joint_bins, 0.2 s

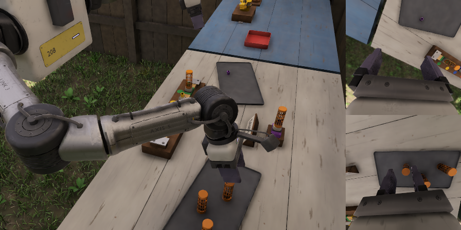R joints 80 33 -79 74 68 -78 -140, 697 -229 109, 35 0 -94, 1 -100 0, 38. L joints 71 75 -56 130 -101 100 71, 419 371 205, 29 11 -95, 34 -94 -1, 94. Torso joints 248. Camera 728 -689 628, -28 72 -63, 93 36 0

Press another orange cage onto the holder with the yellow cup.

125 128 128 125 127 132 127 104 128 128 128 128 128 128 128 254 128
